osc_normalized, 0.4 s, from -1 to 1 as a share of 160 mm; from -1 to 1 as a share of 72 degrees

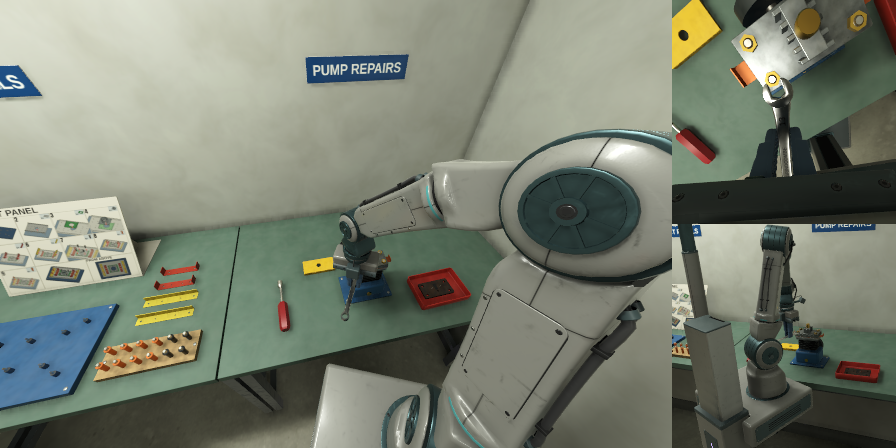R 360 181 170, -1 -1 -100, -10 -100 1, 13. Base. Head 11 43. Camera 4 166 724, 72 14 -68, 19 -98 0

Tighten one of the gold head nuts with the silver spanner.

[-0.022, -0.028, 0.025, 0.007, -0.003, 0.040, 1.00, 0.000, 0.000, 0.000, 0.000, 0.000]
